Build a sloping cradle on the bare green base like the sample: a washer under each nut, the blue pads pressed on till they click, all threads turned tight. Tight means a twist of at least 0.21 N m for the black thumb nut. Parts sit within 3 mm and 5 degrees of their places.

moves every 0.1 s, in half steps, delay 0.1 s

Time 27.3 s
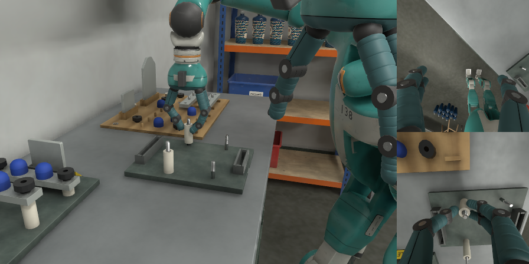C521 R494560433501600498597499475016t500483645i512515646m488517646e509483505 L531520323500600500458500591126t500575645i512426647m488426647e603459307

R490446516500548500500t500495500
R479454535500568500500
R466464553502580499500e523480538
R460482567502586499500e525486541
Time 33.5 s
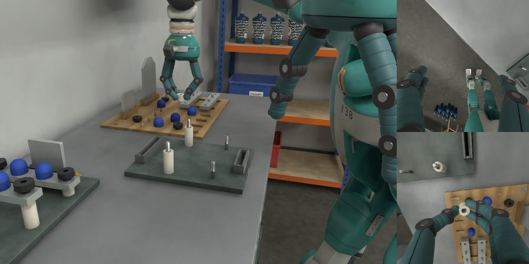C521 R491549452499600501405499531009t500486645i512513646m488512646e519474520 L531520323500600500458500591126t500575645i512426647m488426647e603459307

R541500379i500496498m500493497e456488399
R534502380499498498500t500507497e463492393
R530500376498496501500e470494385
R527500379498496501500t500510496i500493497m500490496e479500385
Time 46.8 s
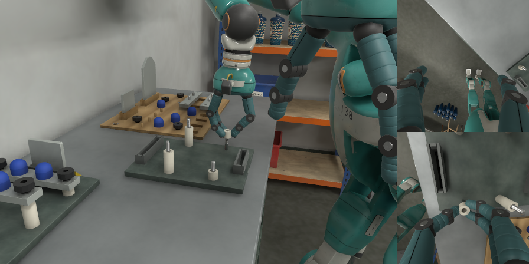C521 R518562426495600501403495525008t500487644i512513646m488511646e508474494 L531520323500600500458500591126t500575645i512426647m488426647e603459307

R501512502
R501512502
R500510500
R499510498
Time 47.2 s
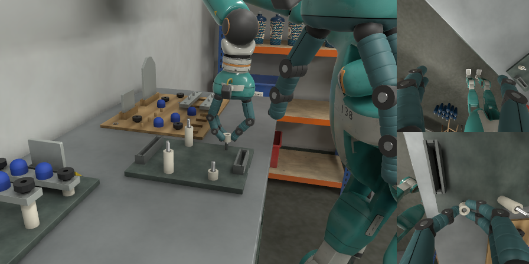C521 R518565427495600501403495525008t500487644i512513646m488511646e507476493 L531520323500600500458500591126t500575645i512426647m488426647e603459307

R500510500
R500510500
R500510500
R500512500
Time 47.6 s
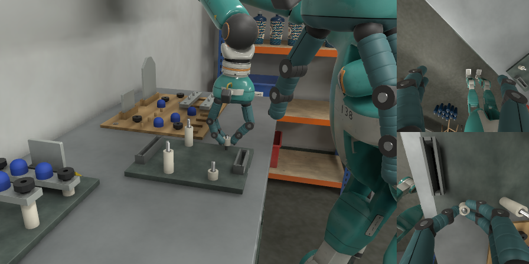C521 R518567427495600501403495525008t500487644i512513646m488511646e507477493 L531520323500600500458500591126t500575645i512426647m488426647e603459307

R500512500
R500510500
R500510500e499498494
R500508500
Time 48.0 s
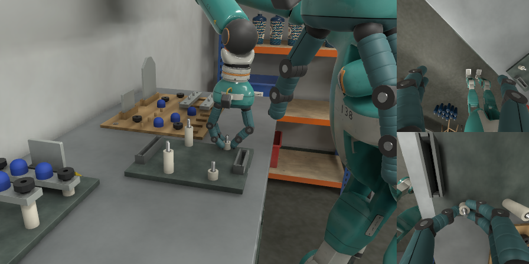C521 R518569426495600501403495525008t500487644i512513646m488511646e506478492 L531520323500600500458500591126t500575645i512426647m488426647e603459307

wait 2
Rt500507497i500493497m500493497
R500500500t500502499i500498499m500498499
R500498500t500499500i500501500m500501500
R500492500t500498500i500502500m500502500
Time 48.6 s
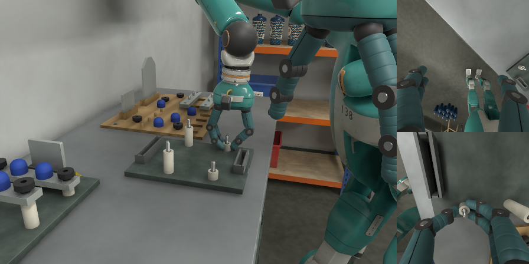C521 R518570427495600501403494525009t500486644i512513646m488512646e506478491 L531520323500600500458500591126t500575645i512426647m488426647e603459306

R500476500t500497500i500503500m500503500
R499464507t500496500i500504500m500504500
R498466532t500488500i500514500m500515500
R495474563499500498500t500488500
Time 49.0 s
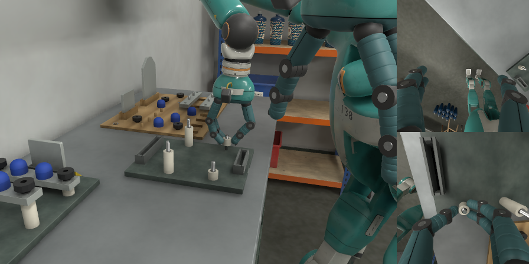C521 R518565427494600501403494525015t500483645i512516646m488515646e507476493 L531520323500600500458500591126t500575645i512426647m488426647e603459306

R493484589t500490500
R492490605501500497500t500495500
R491496612501500497500t500497501
R490500614501500497500
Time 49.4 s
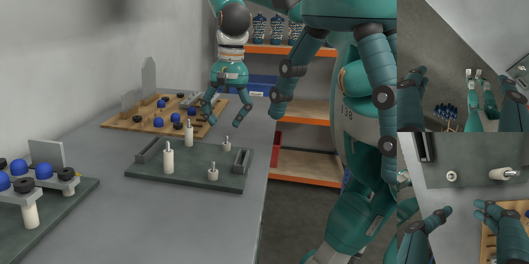C521 R517561445496600500403496525040t500471645i512528646m488528646e516475515 L531520323500600500458500591126t500575645i512426647m488426647e603459306

R491500616501500497500
R491500616
R492500618501502497500
R491500616
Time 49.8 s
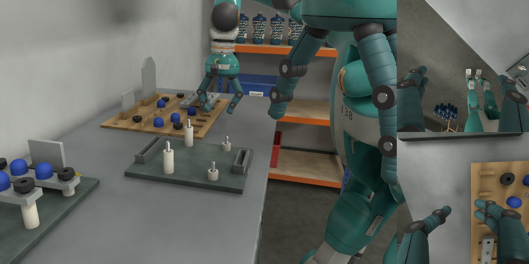C521 R514561471497600500403497525042t500470646i512529646m488529646e536478539 L531520323500600500458500591126t500575645i512426647m488426647e603459306

R489500617501500497500e604518556
R491500616e597520543
R491500612499500498500e589516532
R493502604501500497500e570510519
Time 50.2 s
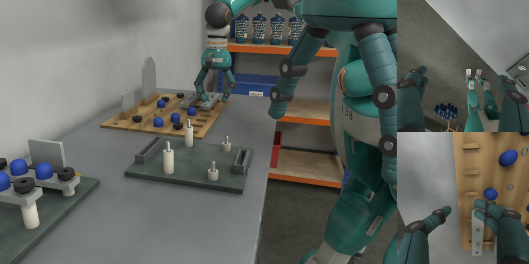C521 R512561497499600500403499526042t500469646i512529646m488529646e559481552 L531520323500600500458500591126t500575645i512426647m488426647e603459307

R493504589e550508511
R493504571e537506506
R495506554
R496506538
